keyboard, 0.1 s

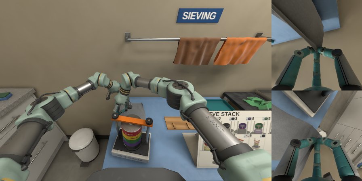R -117 494 429, -33 92 -21, -94 -34 0, 0, tips 0 -10 144, 6 4 143, -6 5 143. L -114 471 633, 41 75 52, -90 43 10, 0, tips 0 10 145, 5 -4 145, -5 -3 144. Base. Head 0 36. Camera 1422, 0 59 81, 100 0 0

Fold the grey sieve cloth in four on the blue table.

R> d8 r1 l1 x1 L> d9 r1
